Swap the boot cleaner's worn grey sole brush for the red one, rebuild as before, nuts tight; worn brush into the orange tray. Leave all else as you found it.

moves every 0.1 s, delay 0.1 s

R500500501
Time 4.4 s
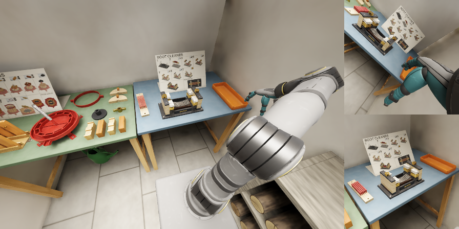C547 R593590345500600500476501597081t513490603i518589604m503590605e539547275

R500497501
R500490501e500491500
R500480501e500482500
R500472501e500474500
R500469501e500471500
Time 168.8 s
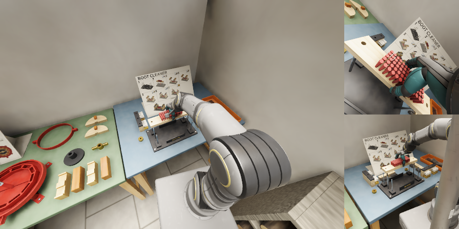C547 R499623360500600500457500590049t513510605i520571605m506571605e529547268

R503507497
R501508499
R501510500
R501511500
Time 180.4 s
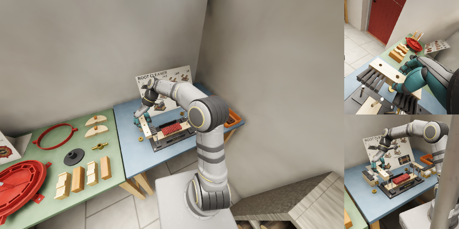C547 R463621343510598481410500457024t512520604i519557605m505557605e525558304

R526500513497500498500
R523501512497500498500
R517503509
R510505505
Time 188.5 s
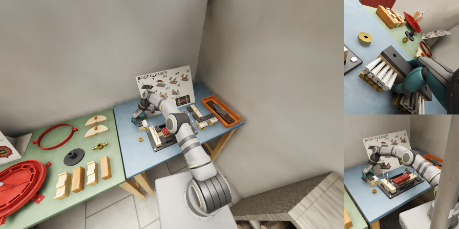C547 R442658377500600500410500457029t512518605i520560606m505560605e507598327

Rt501509498i500493498m500497499
Rt502519495i499487497m500492497
Rt503526490i498484495m499488495
hold
Rt503526491i498484496m499487496
Ri498484495
Rm500488496
R501499500
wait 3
R501490498
R501480494
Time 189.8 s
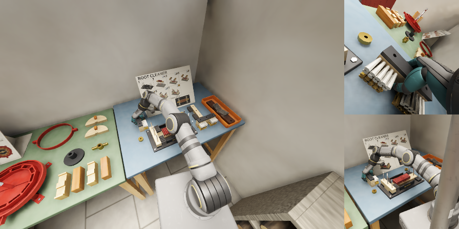C547 R442659377500600500410500457024t512521604i520557606m505558605e507598327

R501469483
R501463469
R501458456
R503456447
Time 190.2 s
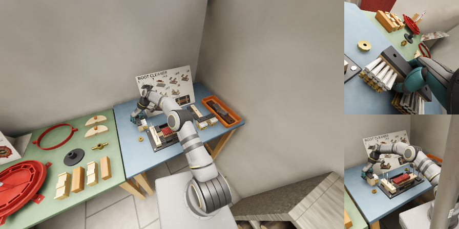C547 R442653375500600500410500457024t513521604i519557606m505558605e509589325

R509455444
R517455445
R529455451
R539456458
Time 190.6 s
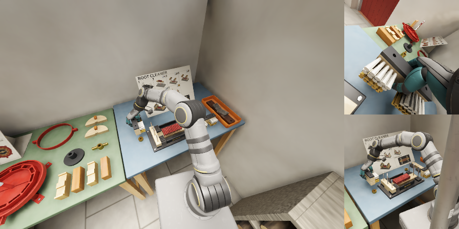C547 R444639358500600500410500457024t513521604i519557605m505558605e517570316

R545458465
R546462471
R539468477
R531475483
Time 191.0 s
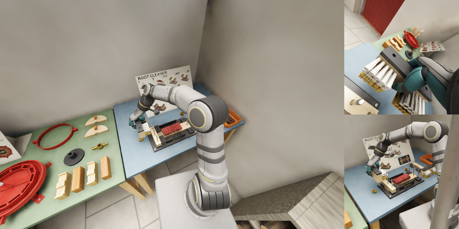C547 R454628347500600501410500457024t513521604i519557605m505558605e525556302

R519483490
R511490495
hold
Rt502526490
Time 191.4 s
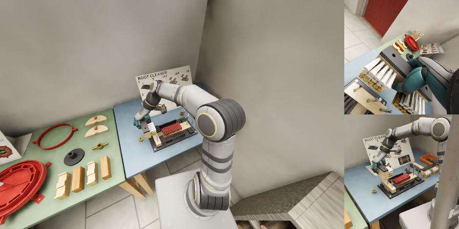C547 R463621342500600500410500457024t513521604i519557605m505558605e528552294

R501498500
hold
hold
hold
